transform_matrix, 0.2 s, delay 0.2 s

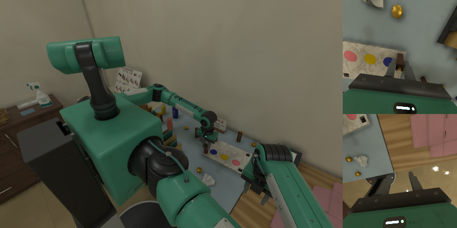R 306 -441 201, 1 0 -100, -5 -100 0, 50. L 500 -117 74, 3 0 -100, -9 100 0, 23. Base. Camera -91 -458 772, 57 60 -56, 70 -71 -6
right matrix: 0.999 -0.045 0.007 0.306 -0.045 -0.999 0.001 -0.441 0.007 -0.001 -1.000 0.201; gripper: 0.050
left matrix: -0.995 -0.095 0.034 0.500 -0.095 0.995 0.005 -0.117 -0.034 0.001 -0.999 0.074; gripper: 0.023
base: 0.000 0.000 0.000

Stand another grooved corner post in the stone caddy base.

right matrix: 1.000 -0.028 0.007 0.312 -0.028 -1.000 0.002 -0.431 0.006 -0.002 -1.000 0.199; gripper: 0.046
left matrix: -0.995 -0.095 0.033 0.499 -0.095 0.995 0.004 -0.116 -0.033 0.001 -0.999 0.084; gripper: 0.038
